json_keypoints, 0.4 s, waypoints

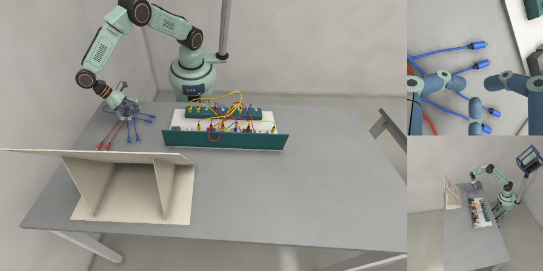R 377 -306 58, 4 59 -81, 89 34 30, 27, tips 0 -21 133, 18 11 133, -19 11 133. Base. Camera 1130 -36 688, -67 6 -74, 11 99 -2
{"arm": {"points": [372.5, -376.6, 155.0, 356.6, -313.7, 51.4, 398.3, -297.6, 65.3], "thumb": [0.0, -21.4, 132.7], "index": [18.2, 10.9, 132.7], "middle": [-18.6, 10.9, 132.7]}, "base": [0.0, 0.0, 0.000]}

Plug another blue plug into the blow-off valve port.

{"arm": {"points": [379.4, -322.7, 127.4, 360.5, -261.5, 23.3, 401.5, -243.2, 37.2], "thumb": [0.0, -21.3, 132.7], "index": [18.4, 11.0, 132.9], "middle": [-18.8, 11.1, 132.9]}, "base": [0.0, 0.2, 0.000]}
